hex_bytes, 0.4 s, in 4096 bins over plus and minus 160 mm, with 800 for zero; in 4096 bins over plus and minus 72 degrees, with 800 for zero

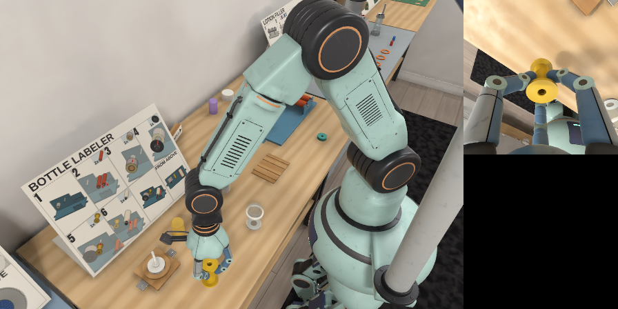R -48 746 386, 2 99 -14, 46 11 88, 18, tips 0 -16 145, 15 9 146, -15 8 145. Base. Camera 844, 1 69 73, 100 -1 0

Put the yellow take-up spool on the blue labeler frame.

90D9955A294A815859FA2800800800800800800800800800800800800
